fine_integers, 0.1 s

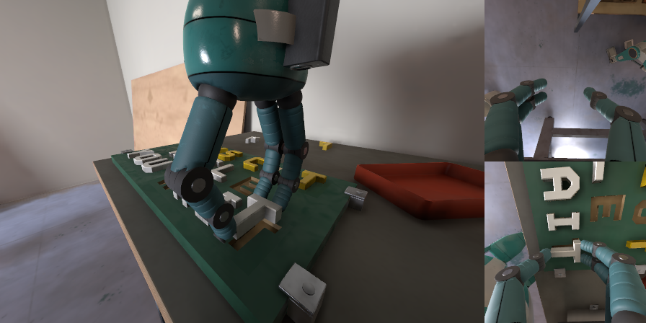R 299 65 46, -1 0 -100, 91 -42 0, 42, tips 0 -29 145, 12 30 147, -12 30 147. L 251 637 152, 0 0 -100, -43 -90 0, 56, tips 0 37 145, 12 -35 147, -12 -36 146. Base. Camera 183 32 130, 88 32 -34, 34 -94 0
29885,6540,4557,-26423,-16980,110,4182,0,-2923,14539,1151,2964,14657,-1152,2974,14667,25148,63656,15248,-30608,6934,-41,5602,0,3737,14536,1151,-3541,14662,-1152,-3609,14638,0,0,0

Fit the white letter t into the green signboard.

29828,6526,3789,-26420,-16981,102,2724,0,-1584,14198,1151,1861,14443,-1152,1856,14450,25173,63658,15268,-30608,6931,-44,5594,0,3709,14533,1151,-3606,14672,-1152,-3629,14628,2,4,0
